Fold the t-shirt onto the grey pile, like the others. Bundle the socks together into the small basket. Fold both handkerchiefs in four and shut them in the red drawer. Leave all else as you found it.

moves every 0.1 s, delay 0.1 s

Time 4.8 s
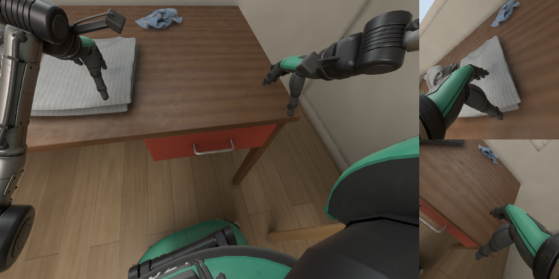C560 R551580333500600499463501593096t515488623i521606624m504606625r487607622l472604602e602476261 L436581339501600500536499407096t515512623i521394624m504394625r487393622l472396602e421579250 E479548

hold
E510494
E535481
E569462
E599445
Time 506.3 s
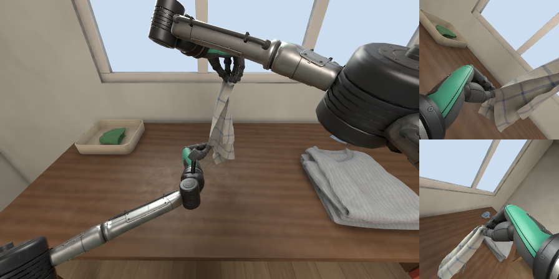C537 R512536373528590534577458548000t516540626i521551626m503546625r487547622l472549609e549520297 L497600372561517578579500438000t515463626i521450626m504448626r487451622l472451610e419588272 E500532

Lt501489496i499505498m500502498
Lt501482494i499507497m500502498
Lt502477493i499509497m501502498
hold
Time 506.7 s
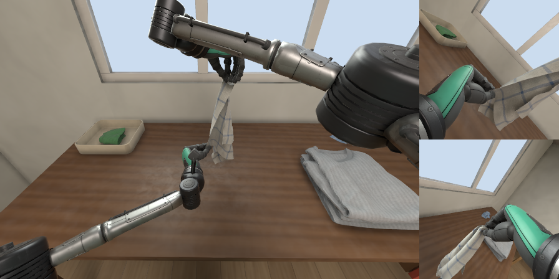C537 R512536373528590534577458548000t516540626i521551626m503546625r487547622l472549609e549520297 L497600372561517578579500438000t514463626i521451625m504450625r487453622l472451609e419588272 E500532

hold
Lm500504498
hold
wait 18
Le498497504
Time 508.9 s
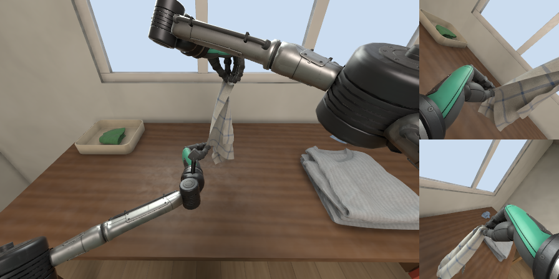C537 R512536373528590534577458548000t516540626i521551626m503546625r487547622l472549609e549520297 L497600372561517578579500438000t514460626i522449626m504449625r487453622l472451609e419588272 E500532

Le495489511
Le493480516
Le493474519
L500499500e495472519
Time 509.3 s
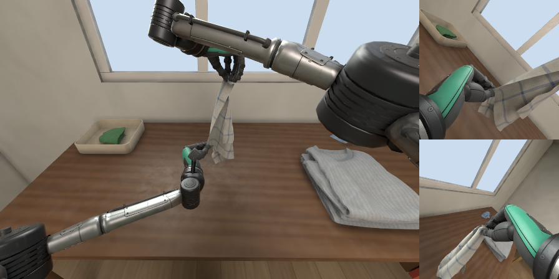C537 R512536373528590534577457548000t516540626i521551626m503546625r487547622l472549609e549519297 L498599372561517578579500438000t514460626i522449626m504449625r487453622l472451609e418583276 E500532

Le497472518
Le499471518
Le502472517
R501500500 L500499500e503473515
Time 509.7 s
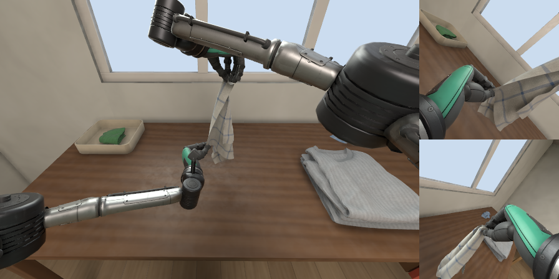C537 R512536373528590534577457548000t516540626i521551626m503546625r487547622l472549609e549519297 L497599372561517578579500438000t514460626i522449626m504449625r487453622l472451609e416571284 E500532

R501501500500497500500 L497498500500502500500e497479508
R502503500500494500500 L493498500500505500500e489488500
R504504499500490500500 L488498500500509500500e480490494
R506506499500486500500 L484496499500511501500
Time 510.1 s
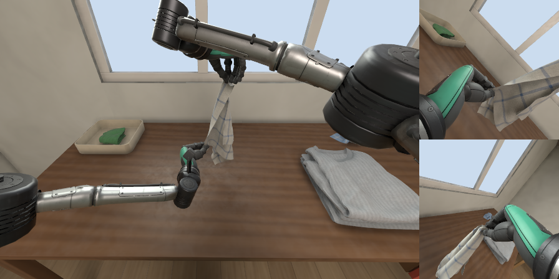C537 R513537373526590536573457553000t516540626i521551626m503546625r487547622l472549609e551520297 L496599372565517574575500434000t514460626i522449626m504449625r487453622l472451609e415563287 E500532

R506507499500484500500 L483495498500512501500
R507507499500484500500e533504498 L484495499500513500500
R507507499500484500500e534502495 L484494500500513500500
R507507500500484500500 L485494500500513500500
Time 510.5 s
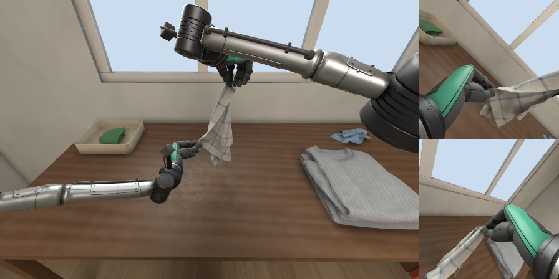C537 R515540373518589541559457568000t516540626i521551626m503546625r487547622l472549609e565522297 L489597371577517562562500422000t514460625i522449626m504449625r487453622l472451609e404558283 E500532

R507506500499484500500 L486492500500513500500
R507507499499484500500 L486494500500513500500
R507507500500484501500 L487493501500513500500
R508507500500484501500 L488493501500513500500
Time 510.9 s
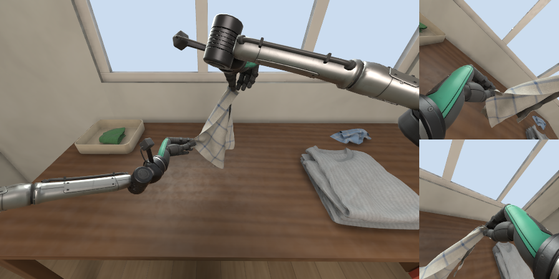C537 R517543373507590543541458581000t515540626i521551626m503547625r487547622l472549609e579524295 L483594371587517546546500411000t514460625i522449626m504448626r487453622l472451609e396555277 E500532

R508506500500485500500 L489492501500512501500
R508507500500485500500 L490492501500511503500
R508507500500484500500 L490490501501509506500
R509507500499484499500e524504486 L491489501501507509500
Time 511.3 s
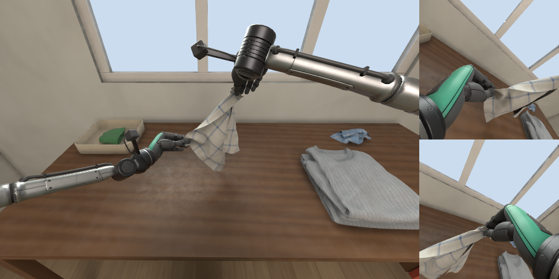C537 R520547373497590544521458588000t515541625i521551626m503547625r487547622l472549609e590528290 L479591370593520530530501405000t514459625i522449626m504448626r487453622l472451609e392555273 E500532

R510507500499484499500 L492486501501507510500
R510507500499484499500 L493486501502507511500
R510508500498484499500 L493486501502506511500
R510507500498484499500 L493485502502506510500e498513493
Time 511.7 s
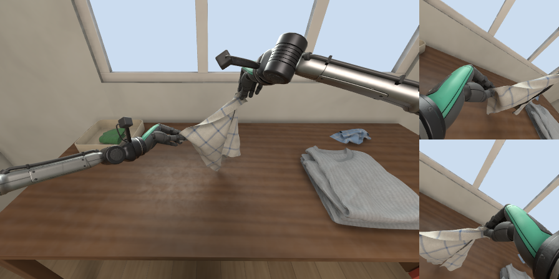C537 R524550373489591541498459591000t515541625i521551626m503547625r487547622l472549609e600531284 L475587371592534521520507402000t514459625i522449626m504448626r487453622l472451609e389552271 E500532

R511507500499484499500 L494484502501507510500e499517493
R510506501499484499500 L493486502501506511500e500506498
R509505501499484499500 L496483502502507511500e501496502
R509506500499484499500 L498484501502507510500
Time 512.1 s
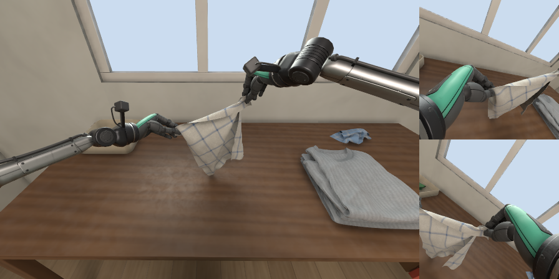C537 R528553373481592535476461589000t514541625i521551626m503547625r487547622l472549609e606533279 L472581371587547514509512401000t514459625i522449626m504448626r487453622l472451609e388555269 E500532

R508507500499485498500 L500485501502505511500
R507506501499486498500 L501486501503502512500
R505504501499486498500 L501486500505500514500
R505505500500486498500 L501487499505499514500
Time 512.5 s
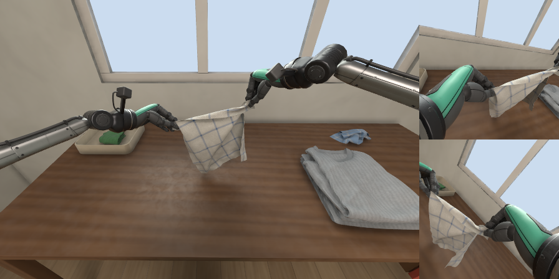C537 R531556373476593529456463582000t514541625i521551626m503548626r487547622l472549609e609534277 L472575372578561511501517401000t514459625i522449626m504448626r487453622l472451609e389551271 E500532

R505505499501486498500 L502486500506498514500
R505505500500486498500 L502486500506498515500
R505504501500486498500 L502487499506498515500
R504505500500486497500 L502487500506498515500
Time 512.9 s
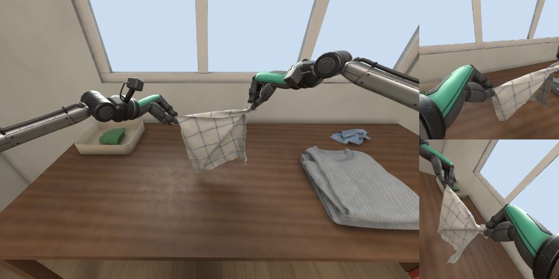C537 R533558373473593524439464571000t514541625i521551626m503548626r487547622l472549609e609537277 L472570372563576519498525403000t514459625i522449626m504448626r487453622l472451609e389545272 E500532

R504504500500486497500 L502487500506498515500
R504504500500486498500 L502487500505498514500e504488506
R503504500500486498500e492502508 L502487500505497514500
R503504500500487497500 L503488499506498515500
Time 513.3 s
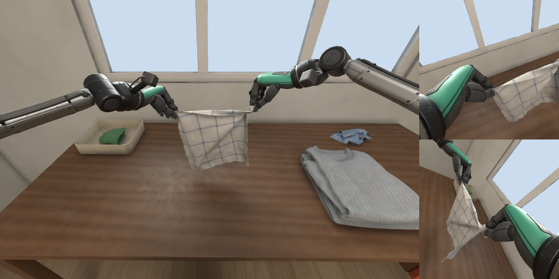C537 R534560373472594518425467557000t514541625i521551626m503548626r487547622l472549609e606539279 L472565373544585527495532406000t514459625i522449626m504448626r487453622l472451609e390540274 E500532

R502501501501489498500 L502490499505498512500
R501502500500492498500 L501493500503499509500
R500501500500496499500 L501495500502499505500
hold
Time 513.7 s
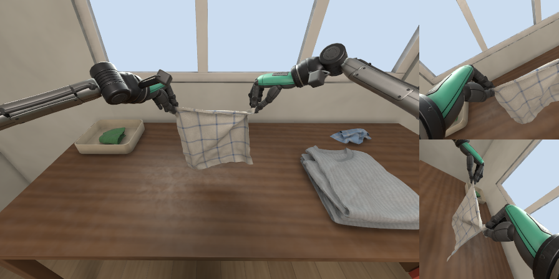C537 R535561373473595515416469545000t513541625i521551626m503548626r487547622l472549609e603540282 L472561373529590534492537408000t514459625i522449626m504448626r487453622l472451609e392537277 E500532

hold
hold
hold
hold
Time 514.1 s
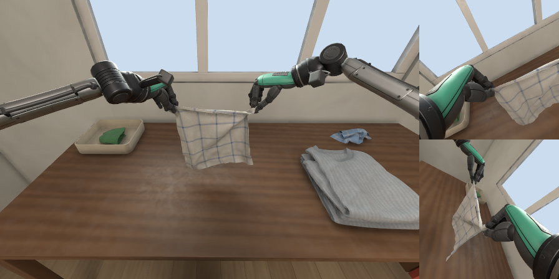C537 R535561373472595515416469545000t513541625i521551626m503548626r487547622l472549609e602540283 L472561373529589534492538408000t514459625i522449626m504448626r487453622l472451609e392537277 E500532

hold
hold
hold
hold
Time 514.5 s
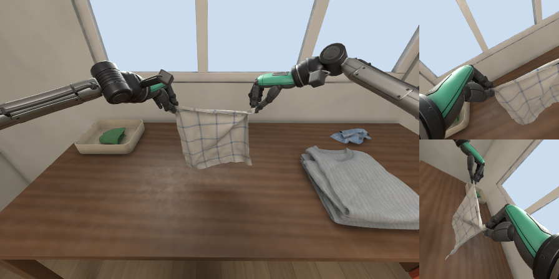C537 R535561373472595515416469545000t513541625i521551626m503548626r487547622l472549609e602540283 L472561373529589534492538408000t514459625i522449626m504448626r487453622l472451609e392537277 E500532

hold
hold
R500500498500503500500 L500500498500501500500
R500501495499507500500 L500501495
R500500492498512501500 L500501492499501501500
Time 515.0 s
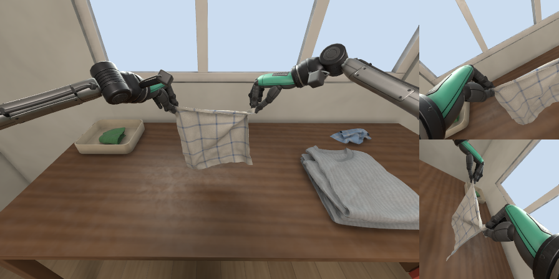C537 R535561373473595516418469548000t513541625i521551626m503548626r487547622l472549609e603540282 L472561372529589534491538408000t514459625i522449626m504448626r487453622l472451609e392537277 E500532

R499500490498515501500 L500500491499502501500
R499500490498516501500 L500499491
R499501490498517502500 L500500491499502501500
R499500490498517502500 L500501491499502501500
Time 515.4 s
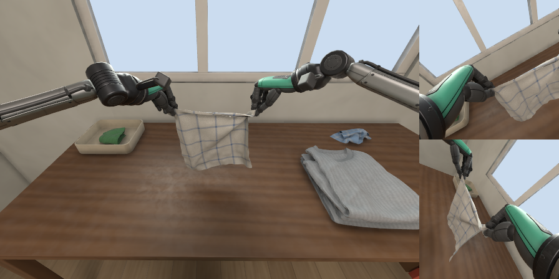C537 R535562369475595518431469565000t514541625i521551626m503548626r487547622l472549609e609538277 L472562369529590533489537408000t514459625i522449626m504448626r487453622l472451609e391537275 E500532

R499501490498517501500 L500501491499502501500
R499500491498517501500e507490491 L500501490499502501500
R499500490497516502500 L500500490500502501500
R500500490497516502500 L500500491500502501500
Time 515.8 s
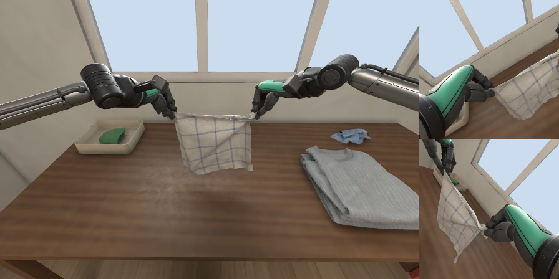C537 R535562365478595522450470581000t514541625i521551626m503548626r487547622l472549609e613535272 L472562365528591531486536408000t514459625i522449626m504448626r487453622l472451609e389537273 E500532

R499501491498517502500 L500501491499502501500
R499500491498517501500 L500500491499502501500
R499501491497517501500 L500500491499502501500
R499500491497517502500 L500500491499502501500
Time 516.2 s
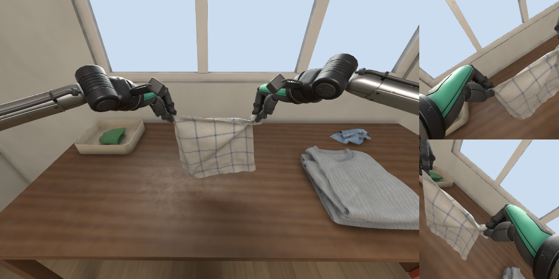C537 R535562361481596523472472592000t514541625i521551626m503548626r487547622l472549609e614534271 L472563361528592529483535408000t514459625i522449626m504448626r487453622l472451609e387537271 E500532

R499500491498517502500 L500500491499502500500
R499500491499517502500 L500500490500502500500
R499500491499517502500 L500501490500502501500
R500500491499516502500e496496505 L500501491499503501500
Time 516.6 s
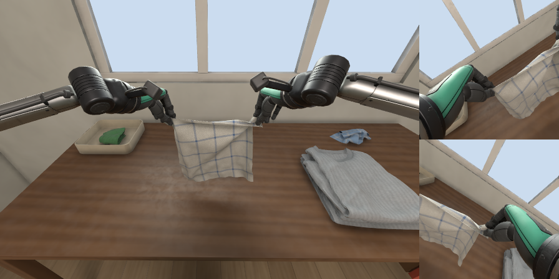C537 R534563357484596525498474597000t515541625i521551626m503547626r487547622l472549609e613534272 L472563357528592528480534408000t514459625i522449626m504448626r487453622l472451609e386537269 E500532

R500500491499516503500e496495505 L500500491499503501500
R500501490499517503500e493496507 L500500491500502501500e496496495
R499501491499517502500 L500500491500502501500
R499500491499516502500 L500500491499502501500
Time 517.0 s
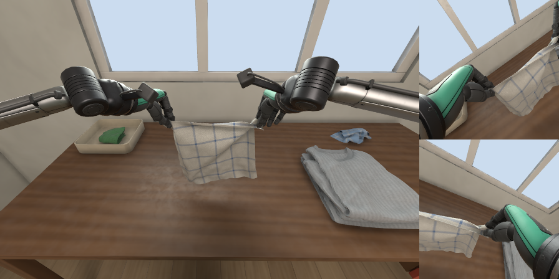C537 R535562353487595527523476594000t515541625i521551626m503547626r487547622l472549609e611532274 L472563353527593526476533409000t514459625i522449626m504448626r487453622l472451609e384536267 E500532

R499501491499516502500 L500501491499503500500
R499501491500517502500 L500501491499503500500
R499501491499517503500 L500501490499502501500
R499501491499517503500 L500500490500502501500
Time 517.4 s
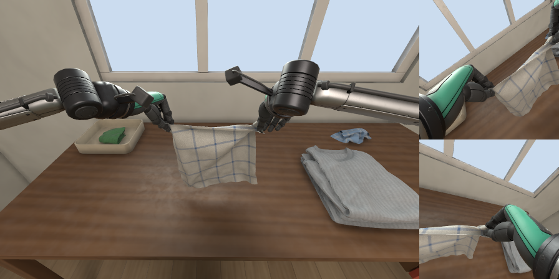C537 R534563349491595530546478586000t515541625i521551626m503547626r487547622l472549609e607531279 L472563349528593524472532409000t514459625i522449626m504448626r487453622l472451609e383536265 E500532

R499501491499516502500 L500500491500502501500
R499500491499516502500 L500501491499502501500
R499500492499516503500e487496510 L501500491499503501500
R500501494499513502500e490493507 L500500493
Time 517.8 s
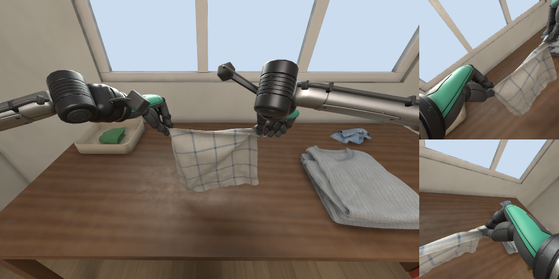C537 R534563346494595530566481572000t515541625i521551626m503547626r487547622l472549609e601531283 L472564345527594523469531410000t514459625i522449626m504448626r487453622l472451609e382536263 E500532

R500500496499510501500e493494505 L500500495500501500500
R500500497e495496503
L500500498
R500500500500500500500 L500500499
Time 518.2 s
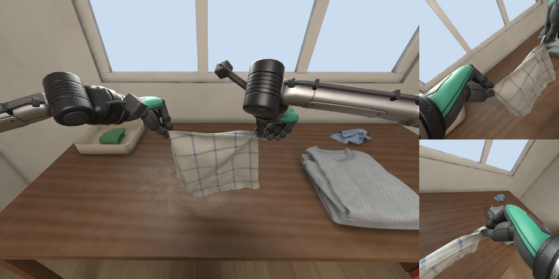C537 R534564344496595530575483564000t515541625i521551626m503547625r487547622l472549609e598529286 L472564343527594522468531411000t514459625i522449626m504448626r487453622l472451609e381536262 E500532

hold
hold
hold
hold
